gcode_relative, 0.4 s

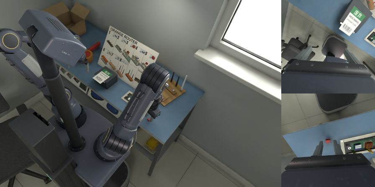R 374 -186 34, 0 0 -100, 20 98 0, 34. L 279 299 213, 0 0 -100, 41 -91 0, 110. Base. Camera -245 -464 1119, 53 31 -79, 59 -80 8

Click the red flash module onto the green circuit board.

T1 G91 G1 X0.0 Y0.6 Z-15.8
